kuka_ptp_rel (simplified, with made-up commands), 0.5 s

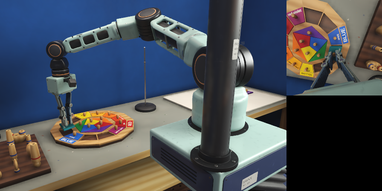R joints 10 72 68 76 -67 75 31, 574 248 67, -1 0 -100, -47 88 0, 12. Torso joints 359. Base. Camera -356 468 448, 81 -51 -30, -54 -84 -2

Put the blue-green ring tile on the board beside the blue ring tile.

PTP_REL {A1 -0.97, A2 0.96, A3 -0.95, A4 -0.72, A5 -0.44, A6 -0.95, A7 -0.04}
GRIP(0.0)
